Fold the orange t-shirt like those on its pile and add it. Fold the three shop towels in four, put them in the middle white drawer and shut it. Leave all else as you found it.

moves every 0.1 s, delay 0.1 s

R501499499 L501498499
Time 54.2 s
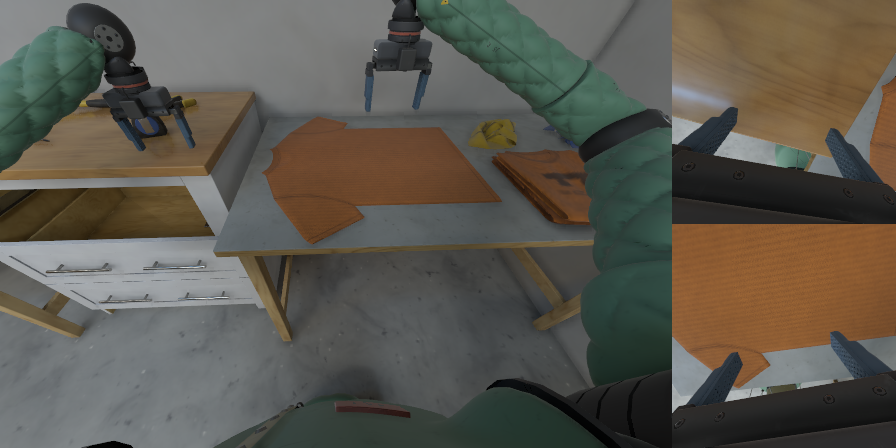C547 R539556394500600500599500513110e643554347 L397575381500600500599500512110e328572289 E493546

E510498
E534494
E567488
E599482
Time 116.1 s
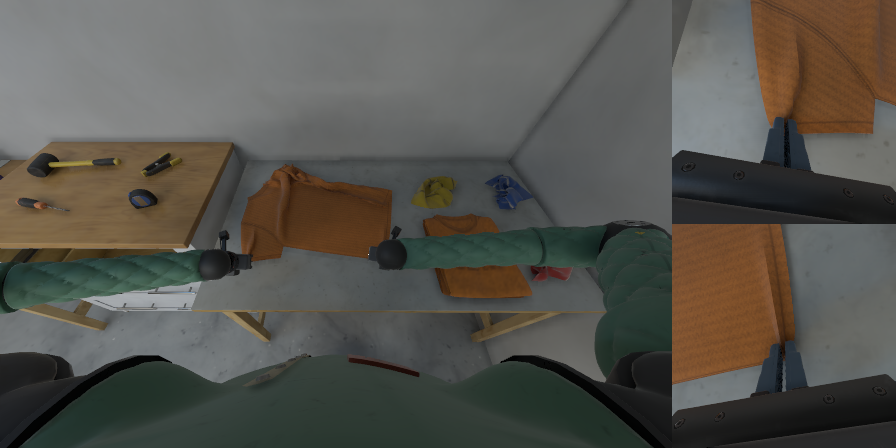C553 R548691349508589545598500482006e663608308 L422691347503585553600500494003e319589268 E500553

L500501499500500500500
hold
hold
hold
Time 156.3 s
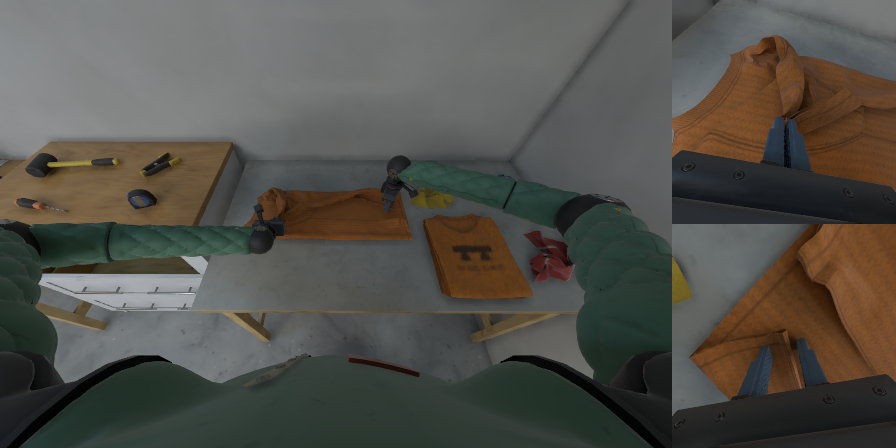C553 R562691408500600500453500412026e650604323 L444684388500556583600500500003e338599300 E500553

R500499499500500500494
hold
R500498499500500500490
R500498499500500500490
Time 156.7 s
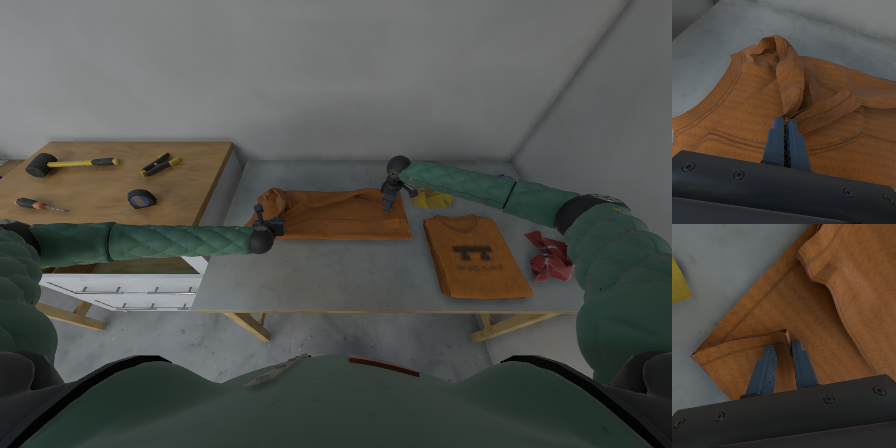C553 R562691408500600500453500412011e650604323 L444684388500556583600500500003e338599300 E500553

R501499499500500500503
R501499499
R501499499500500500494
R500498499
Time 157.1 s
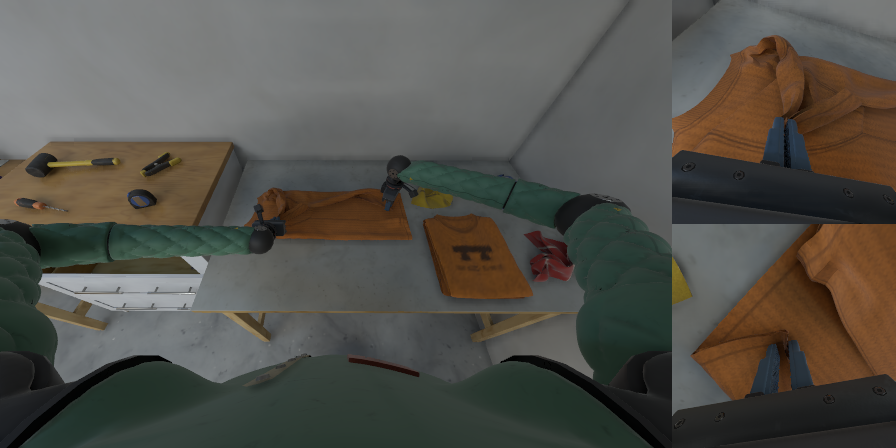C553 R562691408500600500453500412014e650604323 L444684388500556583600500500003e338599300 E500553

hold
hold
R501499499501500500495
hold
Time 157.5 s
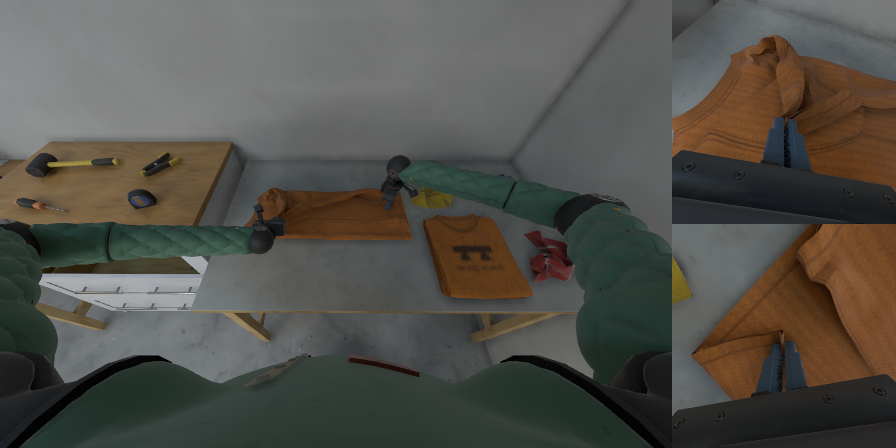C553 R562691408500600500453500412002e650604323 L444684388500556583600500500003e338599300 E500553

hold
hold
R500498499
R500496499
R501494499
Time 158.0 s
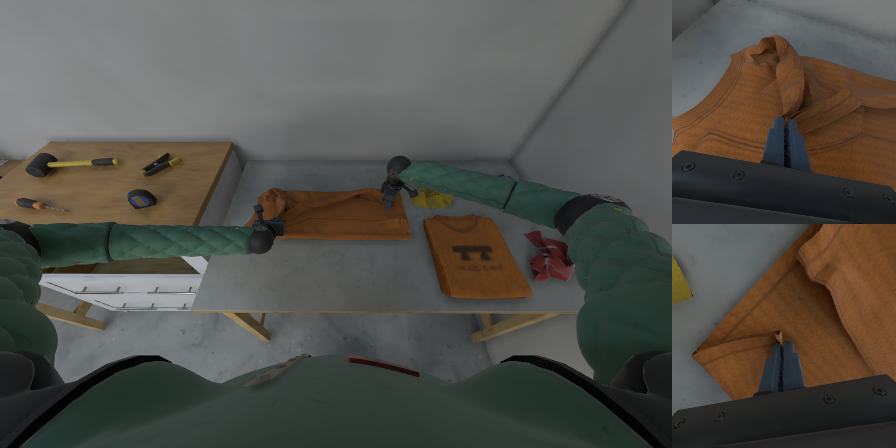C553 R562691408500600500453500412002e650604323 L444684388500556583600500500003e338599300 E500553

R502491499
R503489499
R502491499
hold
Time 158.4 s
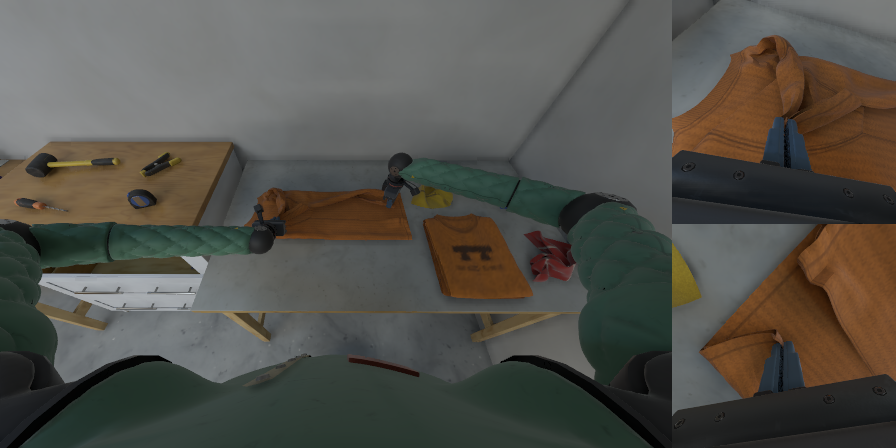C553 R562687408500600500453501412002e651603322 L444684388500556583600500500003e338599300 E500553

hold
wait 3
R499498499
hold
hold
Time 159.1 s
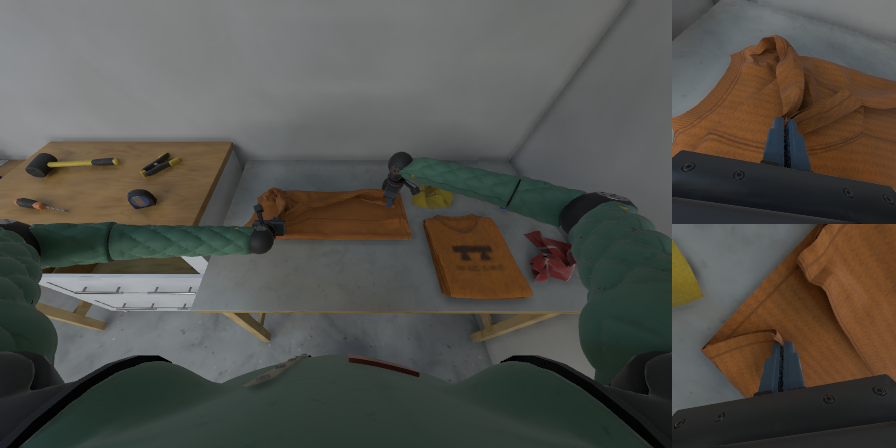C553 R562687408500600500453500412002e652602323 L444684388500556583600500500003e338599300 E500553

hold
R506494499500493500500 L502496500
R511489499500486500500 L503495501
R514489499500483501500 L504495501
R514494499499483500500 L504496500
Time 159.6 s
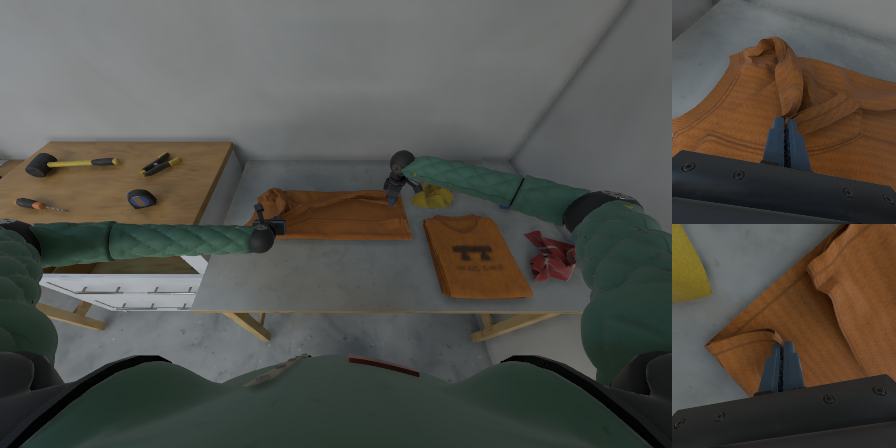C553 R564685408500600500462501407002e653601322 L445683388500556583600500500003e338599301 E500553

R515498499500484500500 L504497499
R515501500500485500500 L503499499
R517505500500485500500 L503501498
R517507500500486500500 L503502498
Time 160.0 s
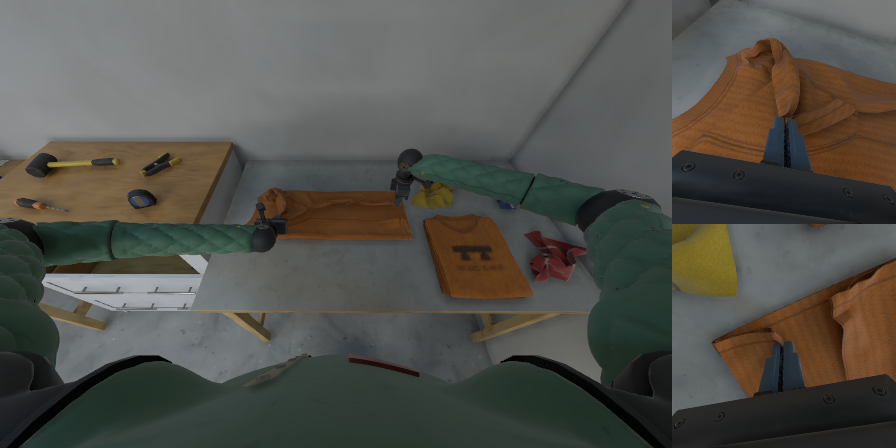C553 R571684408500600500486500401002e657598320 L447682388500556583600500500003e339600302 E500553

R511505499500491500500
L502499499
hold
hold
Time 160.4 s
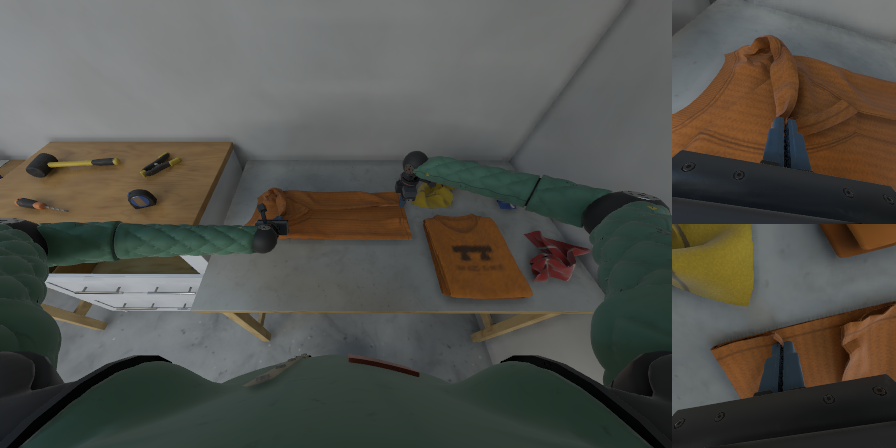C553 R575686408500600500499500400002e658598318 L447683388500556583600500500003e339601302 E500553

hold
hold
L499498499
hold
hold
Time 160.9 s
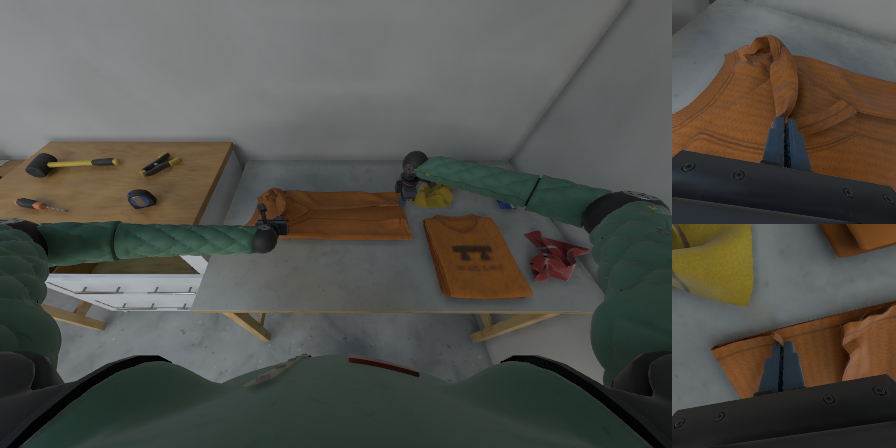C553 R575686408500600500499500400002e658598318 L447683388500556583600500500003e339601302 E500553

L500499499
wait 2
R499504497 L500501495
R498508495500500500514 L500502491500500500504
R499507494500500500506 L500502489e501501501
R500502494500499500506 L500501489500500500505
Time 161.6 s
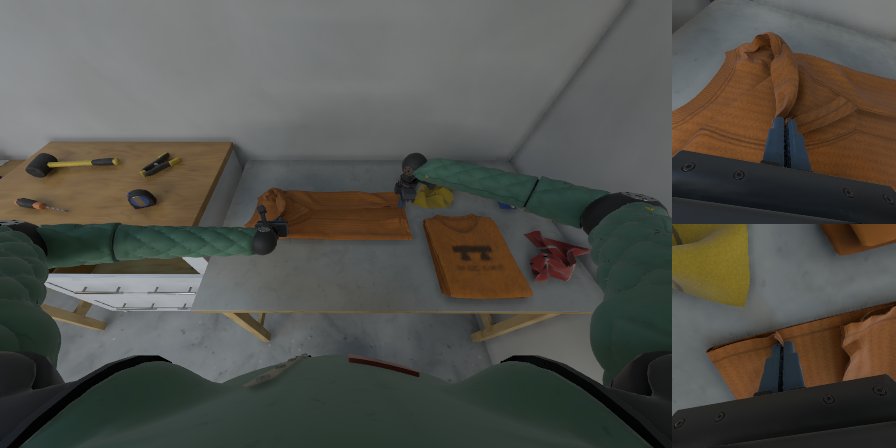C553 R575689408500600500499500400006e658599318 L447684386500556583600500500005e339601301 E500553

R500500494 L500500489
R500499495500500500508 L500500488
R500498495 L500499485
R500496494500500500506 L500498482501500500504
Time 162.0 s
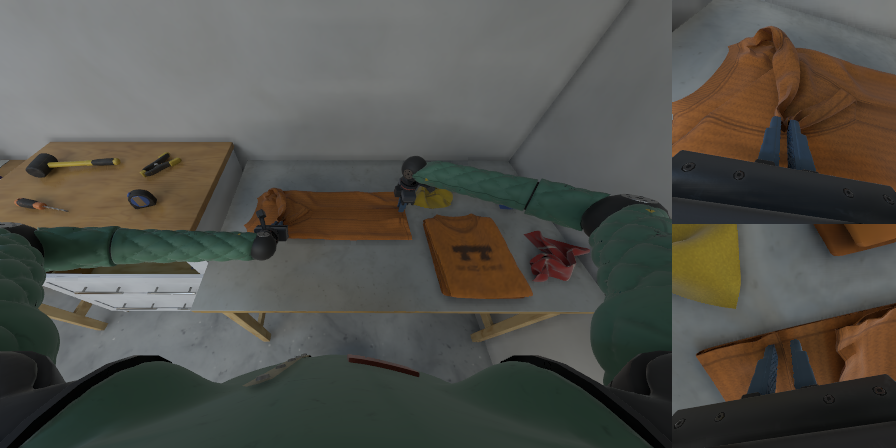C553 R575690406500600500500500400018e658599317 L447685382500556583600500500010e338602300 E500553

R500494493 L500497482e498500498
R500492493501500500508 L500495483499500500508
R499487493501500498500 L500489486494500500500
R496480493500500495508 L500481488490500500508
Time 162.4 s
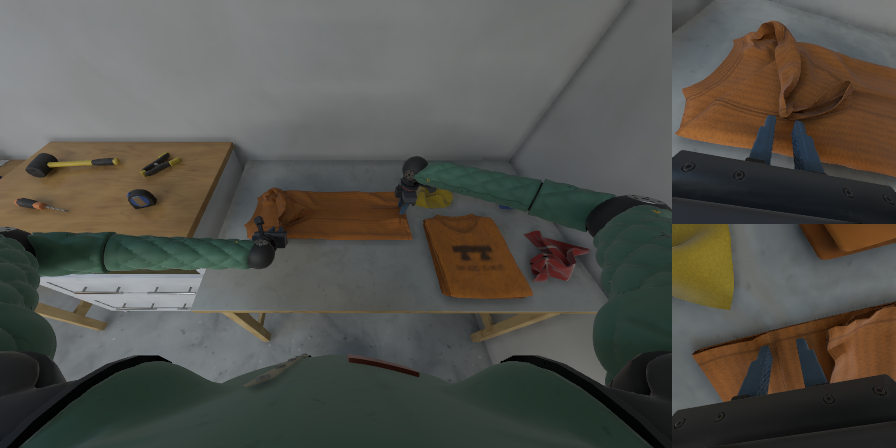C553 R575688403500600500500500400032e660598316 L447684375500556583600500500022e337601297 E500553

R493472492500500494500 L499472491488500500500
R491468492500500495500 L498468492488500500500e494475505
R495477495500500497500 L499477494492500500500e498482506
R498491497
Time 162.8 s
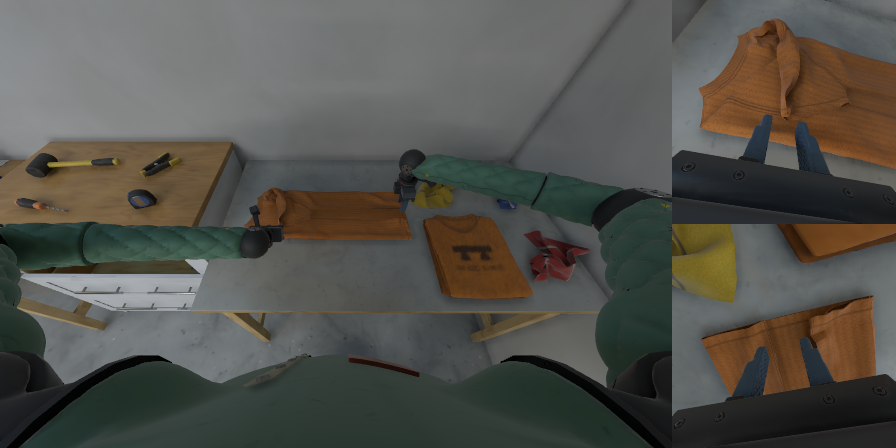C553 R572677400507600501500501400040e661594318 L447673370500569572600500500030e333593297 E500553

hold
hold
hold
hold
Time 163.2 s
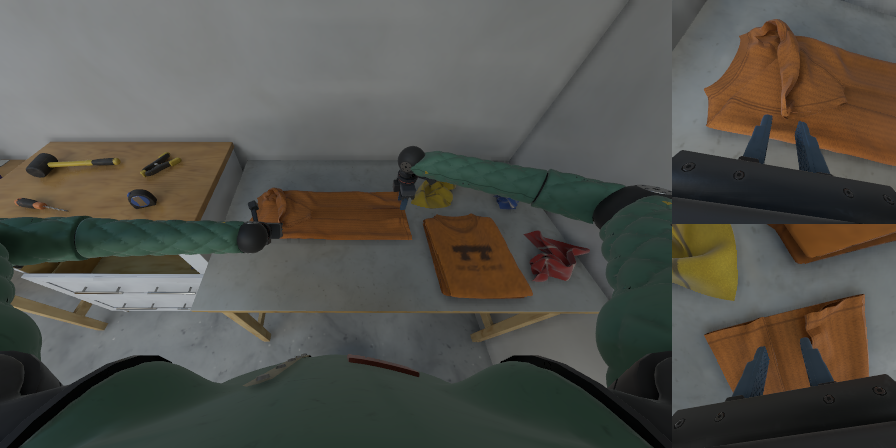C553 R572675400508600500500500400040e660593318 L447672370500571570600500500030e333591297 E500553

R480494494500500499504 L497496508498506501505
R459489489500500498503e476503523 L493493518495511502504
R451487488500500498500e470503527 L491492521494513502500
R450488488500500498503 L491492521494514502500
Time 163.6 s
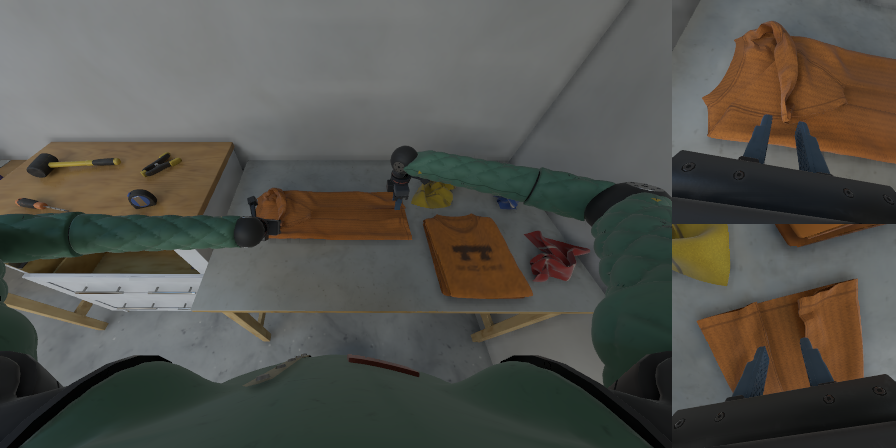C553 R563673398510600500500500400041e656594323 L445671374504573568600502492035e331587297 E500553

R450490488500500498500 L491492520494514502500
R452491489500500498500 L492492520494514502504
R453491489500500498500 L494493519495514503500
R453492489500500498500 L494494519495513503505e504480513
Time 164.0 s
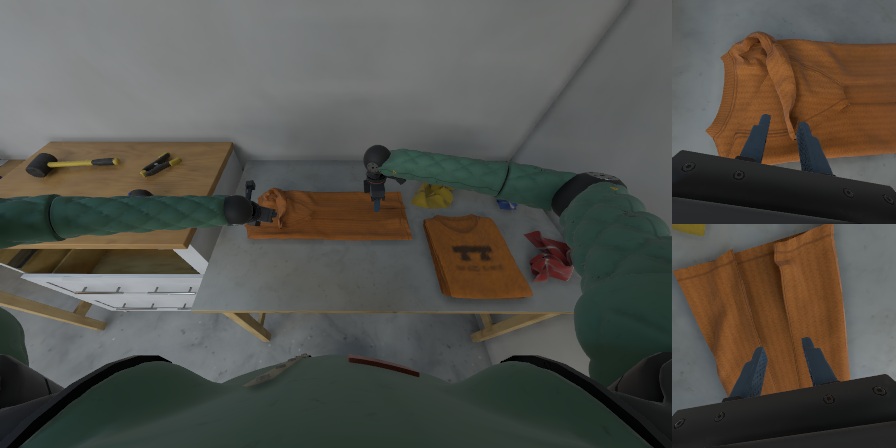C553 R542670393513599500500500400044e644596332 L442668383515580559596503471035e329578297 E500553

R453493489500500498505 L493495519494513502500
R452493489500500498504 L493495520494514502500
R452494490500500498500 L493496519494514503500
R452495490500500498500 L494495519494513503504
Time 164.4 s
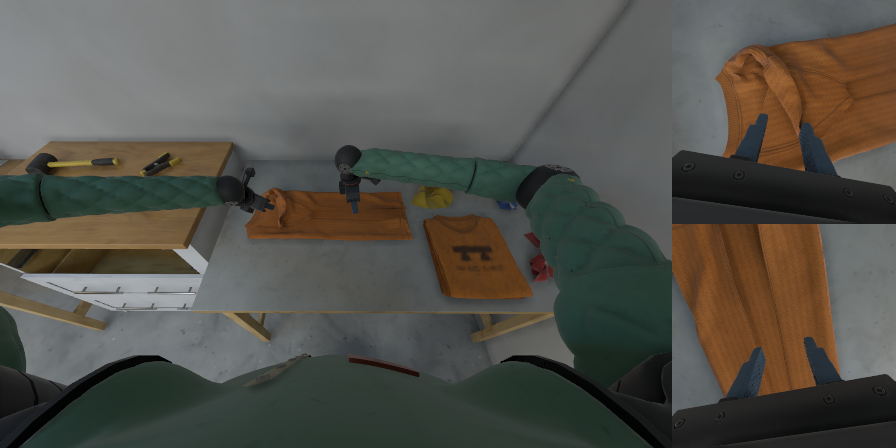C553 R521667389516599500500500400048e628598342 L439667392524585548587503451040e330569300 E500553

R453496490500500498500 L494496519494513503500
R453497490500500498500 L493497518494514503500e513485521
R451498491500500498500 L494497518495514503500e514488521
R452498491500500498503 L494498518496514503503e514493520
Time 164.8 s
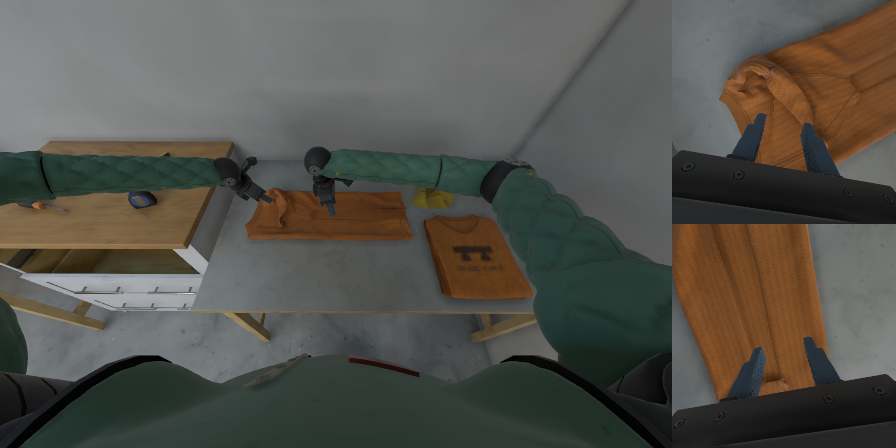C553 R500666385520598500500500400048e610600349 L435666401529589534575501434044e334562306 E500553

R453499491500500498500 L494499518497515503500e513497518
R453500492500500498500 L494499517498516503500e513502517
R451500492501500497500 L494498518499516504500e515503519
R452502492501500497500e443495509 L494500517499516504503e516506519
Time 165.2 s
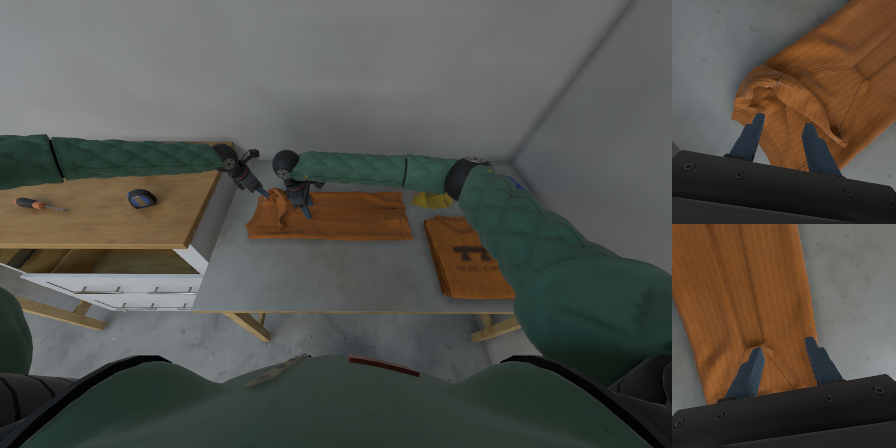C554 R478666381523597499500499400051e589602354 L432666409531592523559500419047e338559312 E500553

R452502493500500498500e443491507 L494501517499516503500e516508519
R452501493500500498505e442497502 L494501517499516503500
R452505492500500498500 L495502517499516504500
R452504493501500498503 L495502517499515504503
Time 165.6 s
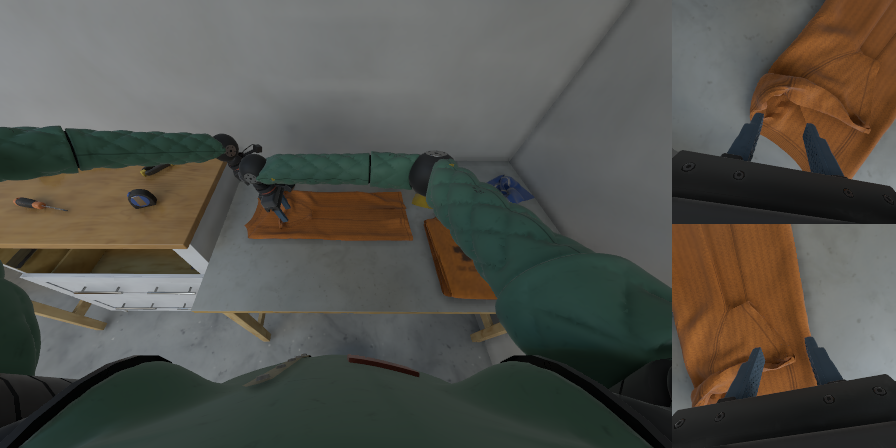C554 R457667378528596499499499400051e566600356 L430667417532594514537501407050e343560317 E500553

R452505493501499497500 L495503516499515504500
R451506493 L494504517499516504500
R452507494500500498500 L494503517499516504500
R457507495500500498500 L495504515499514503500
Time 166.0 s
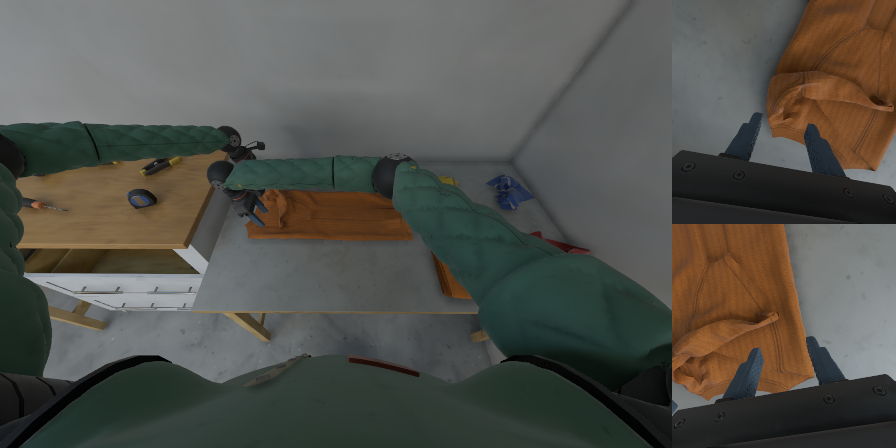C554 R435670376532595500500500400054e542600354 L427669425529596505514501401053e350563324 E500553

R473503496501500499500 L498502509500509502500
R491499498 L500499502500503501505
hold
hold
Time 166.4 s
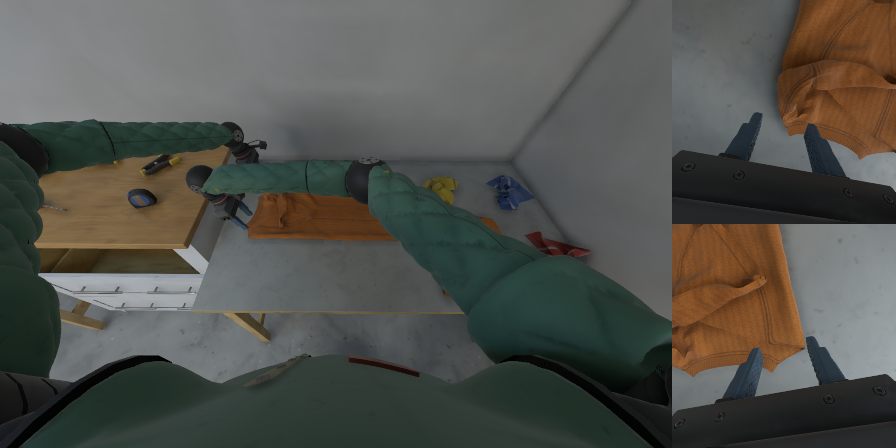C554 R424673375534594500499500400054e528600350 L426671429527596500500500400053e355565328 E500553

L501498499500500501497
hold
hold
hold
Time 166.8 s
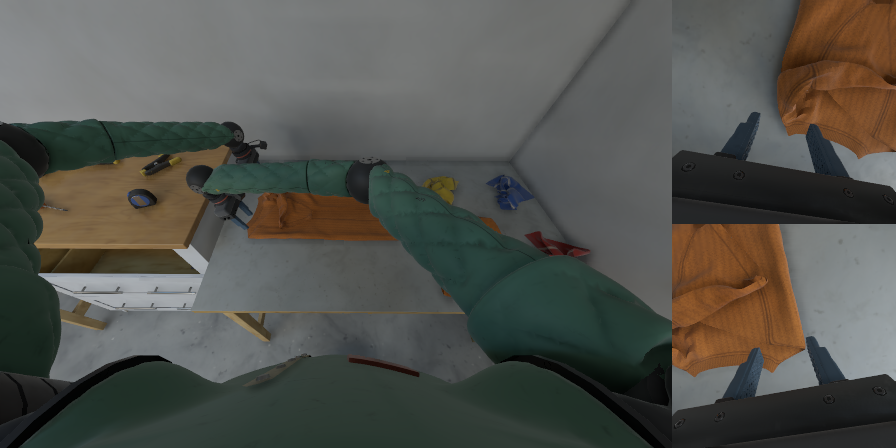C554 R423673375534594500499500400054e528600350 L425670429526597500500500400056e354565328 E500553

hold
hold
hold
L502497499e508504507
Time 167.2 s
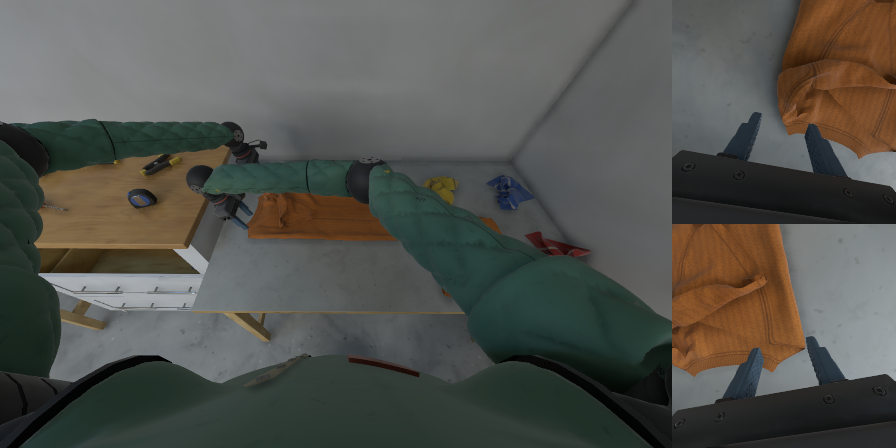C554 R423673375534594500499500400054e528600350 L426671429526597500500500400055e354565328 E500553

R502498499 Le508503507
hold
hold
hold
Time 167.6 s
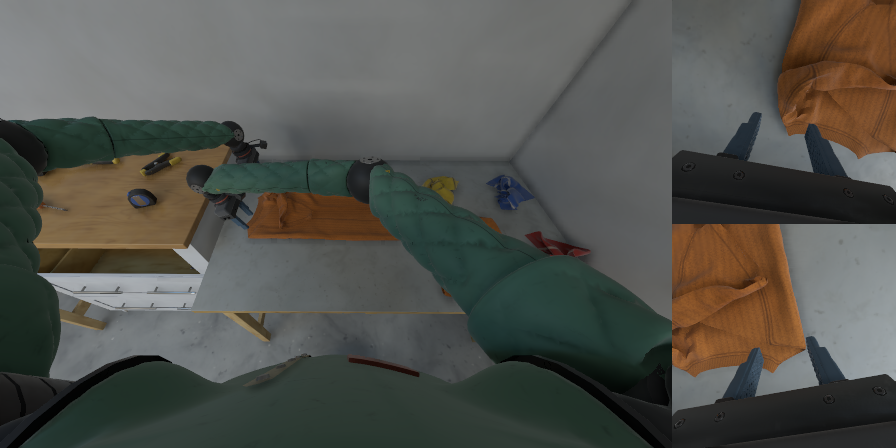C554 R424673375534594500499500400054e528600350 L426670429526597500500500400055e355563328 E500553

R501507495500500498497 L503507498500500494495
R501516491500500496493 L506515497500500487491
R500520491500500496500 L505519497500500484500
R501518493500500496497 L506518498501500484496
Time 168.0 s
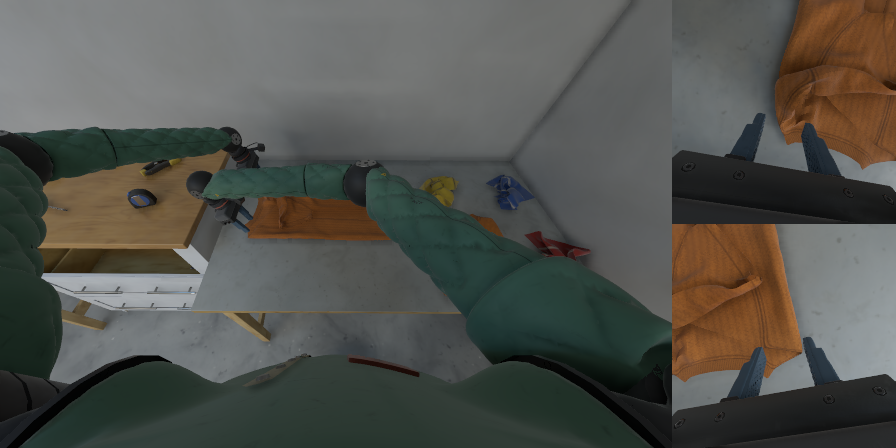C554 R423677373537593500500500400047e526602349 L427675429537593499500499400046e353568327 E500553

R502517494500500497500e484512489 L508517499501500484500
R503515496500500497500e485512489 L508516499500500486500
R505515497 L508517499500499491500
R505515498 L510518498e514520507
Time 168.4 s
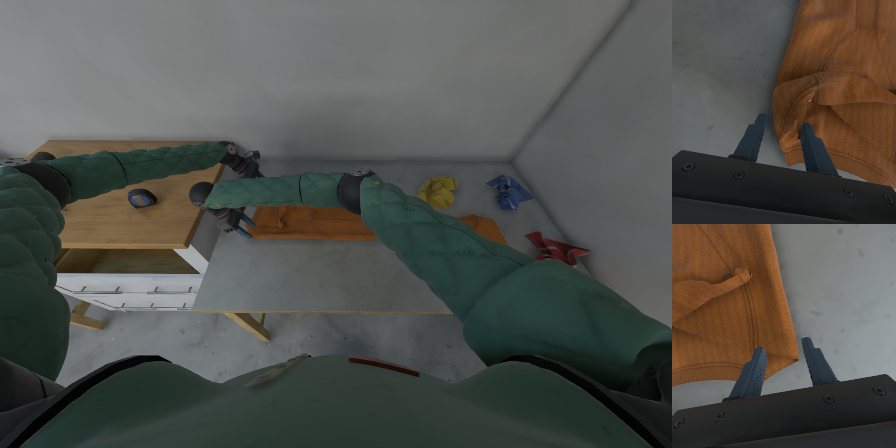C554 R424685371542591499499500400044e523606346 L430683429556583499500499400042e353582323 E500553

R505513499 L509514498
R504509499 L507510499
R502504499 L503506499
R501500499
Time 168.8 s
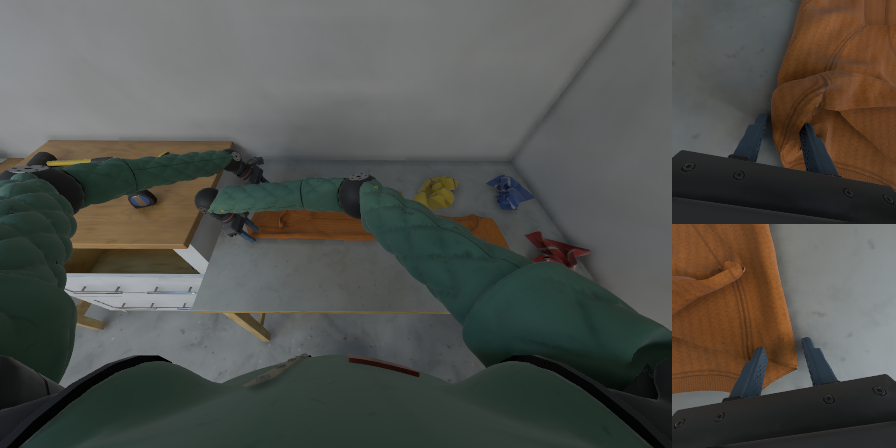C554 R425691371542591499499500400044e523609345 L433690429558582500500500400042e355586324 E500553

hold
R501500499500500500492 L501498499500500500493
hold
hold
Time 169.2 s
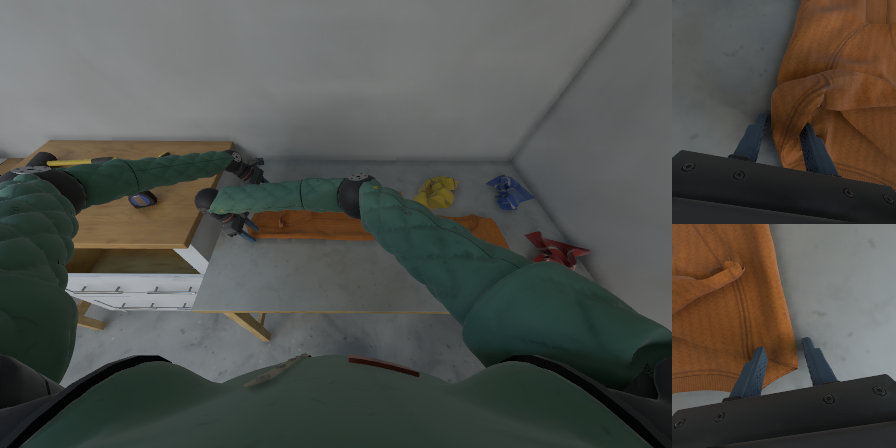C553 R425691371542591500499500400044e522609345 L433690429558582500500500400037e356587325 E500553

hold
hold
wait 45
R502500498500500500491 L501498499500500501490
L501498499500500501490
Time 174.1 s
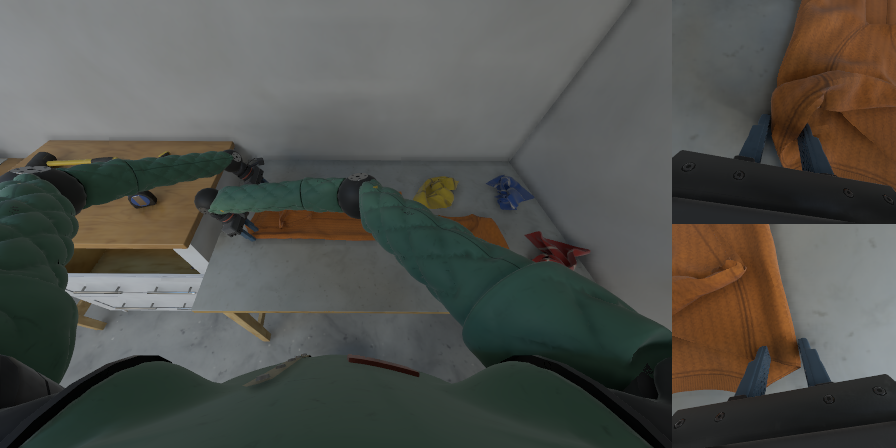C553 R425691371542591500499500400036e522608345 L433690429558582500500500400035e356587324 E500553

R501499499499500500490
L501498499500500500503
R501500498500500500503
hold
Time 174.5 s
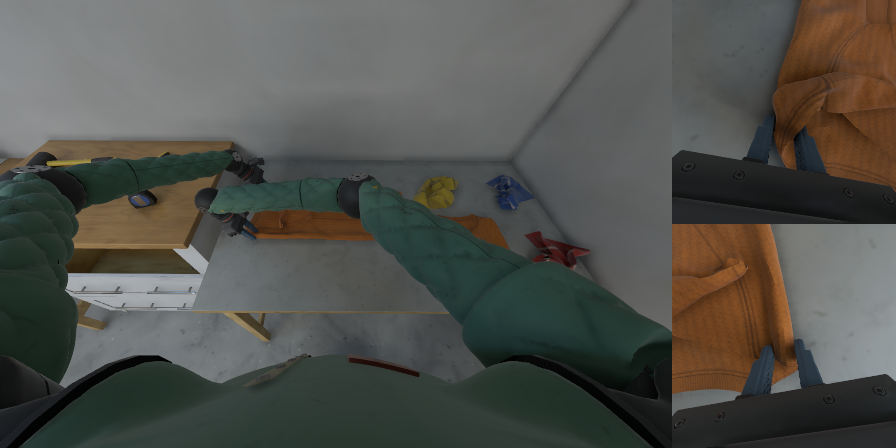C554 R425691371542591500499500400027e522608345 L433690429557582500500499400025e356587325 E500553

hold
R501500499500500500490 L501498499501500500490
R501499499500500501490 L501498500501500500490
R501499499499500501490 L500498500500500500490
